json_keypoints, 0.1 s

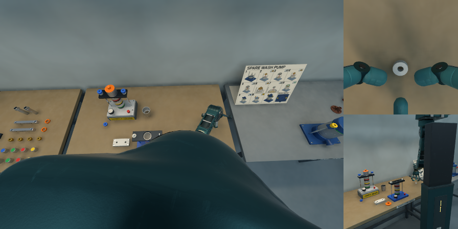R 533 -143 39, 0 0 -100, -86 51 0, 38, tips 0 -27 136, 23 14 136, -24 14 136. Base. Camera 90 18 892, 43 13 -89, 29 -96 0
{"arm": {"points": [532.9, -142.9, 159.1, 557.4, -157.5, 39.0, 507.7, -128.0, 39.2], "thumb": [0.0, -27.3, 136.3], "index": [23.5, 13.6, 136.3], "middle": [-23.7, 13.7, 136.1]}, "base": [0.0, 0.0, 0.000]}

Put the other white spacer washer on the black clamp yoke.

{"arm": {"points": [532.0, -144.2, 139.7, 556.5, -158.8, 19.6, 506.7, -129.3, 19.8], "thumb": [0.0, -27.5, 136.0], "index": [23.2, 13.4, 135.9], "middle": [-23.9, 13.8, 135.8]}}
